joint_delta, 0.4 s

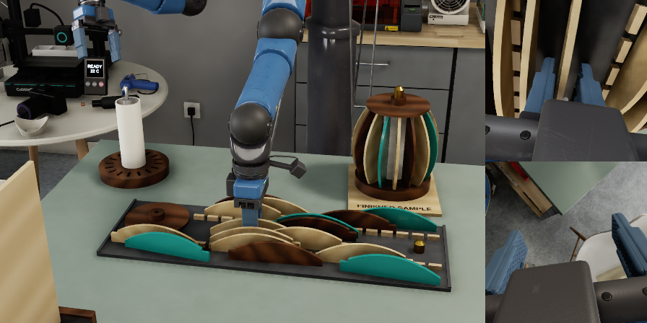R joints -15 23 94 32 -104 -96, 549 23 1071, 3 53 -85, 85 43 31, 94. L joints 58 36 44 0 -81 -89, 373 684 885, 0 0 -100, -52 -86 0, 26. Torso joints 802. Base. Camera 755 1780 1593, -28 -85 -43, -94 33 -2

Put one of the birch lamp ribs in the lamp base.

R500500501500500500500 L498487562499451502491 B500500500
